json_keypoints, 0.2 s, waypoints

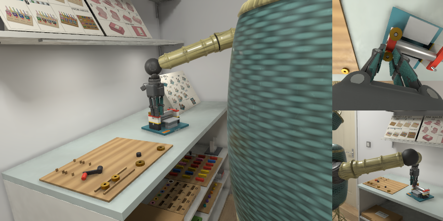R 803 -179 113, 1 -1 -100, 11 -99 1, 22. Base. Camera -102 480 395, 76 -60 -24, -63 -77 -7
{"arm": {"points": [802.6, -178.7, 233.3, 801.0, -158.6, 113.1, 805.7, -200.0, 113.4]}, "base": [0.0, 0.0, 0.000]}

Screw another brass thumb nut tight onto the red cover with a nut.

{"arm": {"points": [802.8, -179.7, 233.1, 808.9, -165.1, 113.0, 797.3, -196.1, 113.2]}}
